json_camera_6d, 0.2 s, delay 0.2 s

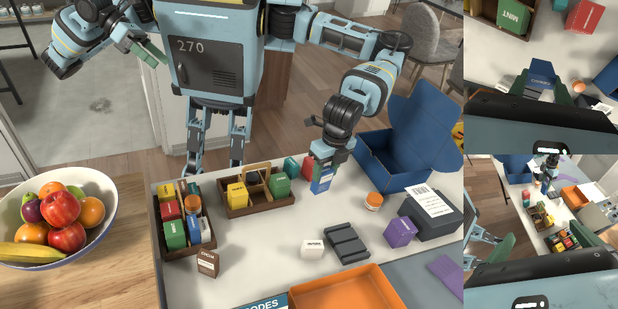R -196 -252 845, 75 63 20, -5 35 -94, 110. L 259 53 877, -1 74 67, 90 -29 33, 48. Base. Camera 786, 1 -73 -68
{"right": {"position": [-0.196, -0.252, 0.845], "rotation": [0.657, -0.695, -0.292, -0.047, 0.349, -0.936], "gripper": 0.110}, "left": {"position": [0.259, 0.053, 0.877], "rotation": [-0.436, -0.607, 0.664, 0.900, -0.285, 0.331], "gripper": 0.048}, "base": [0.000, 0.000, 0.000]}

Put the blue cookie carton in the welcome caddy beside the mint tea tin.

{"right": {"position": [-0.196, -0.252, 0.845], "rotation": [0.657, -0.695, -0.292, -0.047, 0.348, -0.936], "gripper": 0.110}, "left": {"position": [0.255, 0.026, 0.857], "rotation": [-0.693, -0.488, 0.530, 0.721, -0.460, 0.519], "gripper": 0.038}, "base": [0.000, 0.000, 0.000]}
